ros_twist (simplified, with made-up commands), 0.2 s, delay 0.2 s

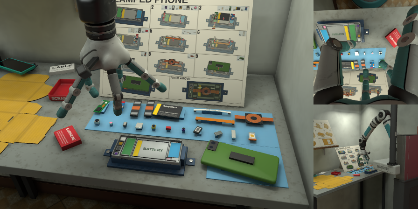R 533 59 126, 0 0 -100, 67 74 0, 82, tips 0 -51 147, 113 -37 129, 28 39 147, -28 39 147, -113 -37 129. Base. Camera 81 -281 485, 74 37 -57, 42 -91 -4

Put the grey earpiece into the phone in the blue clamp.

twist: {linear: {x: 0.023, y: 0.006, z: -0.025}, angular: {x: 0.02, y: -0.02, z: -0.29}}
gripper: {position: 0.072}
thumb: {thumb_x: 0.000, thumb_y: -0.014, thumb_z: 0.012}
index: {index_x: 0.005, index_y: -0.003, index_z: -0.010}
middle: {middle_x: 0.024, middle_y: 0.029, middle_z: 0.012}
ring: {ring_x: -0.018, ring_y: 0.029, ring_z: 0.012}
little: {little_x: -0.005, little_y: -0.003, little_z: -0.010}
cmd_vel: {linear: {x: 0.000, y: 0.000}, angular: {z: 0.00}}
